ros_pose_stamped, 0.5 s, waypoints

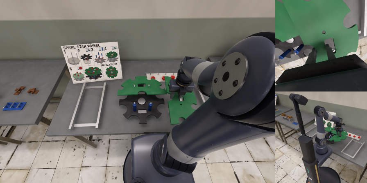R 341 -83 210, -1 -1 -100, -9 -100 1, 33. Base. Head -3 54. Camera 13 149 734, 58 -3 -81, -5 -100 0
pose: {position: {x: 0.3406, y: -0.0829, z: 0.2104}, orientation: {x: 0.999, y: -0.048, z: -0.003, w: 0.003}}
gripper: {position: 0.0328}
base: {forward: 0.0000, left: 0.0000, turn_left: 0.000}
head: {pan: -0.052, tilt: 0.951}

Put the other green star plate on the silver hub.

pose: {position: {x: 0.3445, y: -0.0083, z: 0.2121}, orientation: {x: 0.940, y: -0.342, z: -0.003, w: 0.001}}
gripper: {position: 0.0004}
base: {forward: 0.0001, left: -0.0003, turn_left: 0.000}
